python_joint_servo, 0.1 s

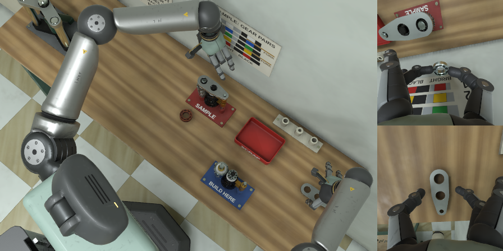R joints 94 32 -115 52 -71 31 101, 654 -305 40, -5 24 -97, 98 21 0, 63, tips 0 -41 145, 23 102 129, 0 40 147, -23 102 129. L joints 117 28 -120 73 -75 23 39, 666 253 207, 12 -1 -99, 8 100 0, 26, tips 0 24 128, 23 -89 140, 0 -20 130, -23 -78 145. Torso joints 706. Base. Camera 154 -229 1448, 22 26 -94, 76 -65 0
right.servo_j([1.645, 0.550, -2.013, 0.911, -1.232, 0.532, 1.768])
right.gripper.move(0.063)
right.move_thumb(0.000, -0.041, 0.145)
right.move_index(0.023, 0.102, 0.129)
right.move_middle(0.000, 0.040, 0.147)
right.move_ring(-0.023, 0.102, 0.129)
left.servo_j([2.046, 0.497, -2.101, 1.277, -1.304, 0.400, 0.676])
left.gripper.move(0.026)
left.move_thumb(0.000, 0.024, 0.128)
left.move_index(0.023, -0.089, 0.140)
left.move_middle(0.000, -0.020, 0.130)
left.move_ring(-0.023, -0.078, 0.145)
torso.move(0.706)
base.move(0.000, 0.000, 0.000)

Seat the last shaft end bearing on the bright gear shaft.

right.servo_j([1.644, 0.549, -2.014, 0.908, -1.232, 0.534, 1.767])
right.gripper.move(0.064)
right.move_ring(-0.023, 0.102, 0.130)
left.servo_j([2.073, 0.371, -2.124, 1.213, -1.301, 0.481, 0.671])
left.gripper.move(0.011)
left.move_thumb(0.000, 0.015, 0.125)
left.move_middle(0.000, -0.005, 0.123)
